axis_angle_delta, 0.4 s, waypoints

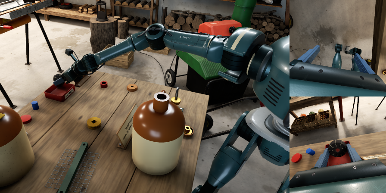R 393 -870 84, 37 -72 -58, -88 -47 2, 56. L 358 201 200, 0 0 -100, 0 -100 0, 110. Base. Camera 780 44 665, -59 -56 -58, -71 71 4

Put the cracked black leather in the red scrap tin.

right position: 0.3 0.3 -1.4; gripper: 5.2
left position: 0.1 0.1 0.1
base: 0.0 0.0 0.0
